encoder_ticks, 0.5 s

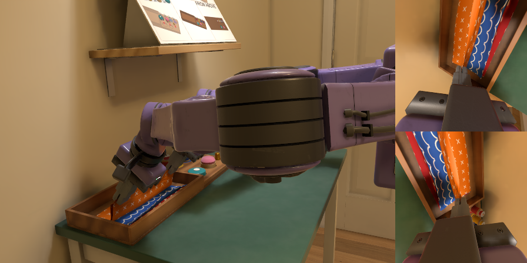R joints 86 -7 88 66 -101 -91 13, 600 136 71, 59 2 -80, 80 4 59, 2. L joints 107 69 65 110 -100 -62 -19, 593 327 72, 59 2 -80, -80 -3 -59, 2. Torso joints 644. Base. Camera 90 794 373, 52 -82 -24, -85 -53 -5
3027,1967,3047,2802,896,1011,2199,2,3261,2836,2782,3300,910,1337,1826,2,644,0,0,2048

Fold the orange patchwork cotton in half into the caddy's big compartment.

2998,1975,3057,2824,921,983,2211,0,3257,2845,2766,3313,949,1318,1820,0,647,0,0,2048
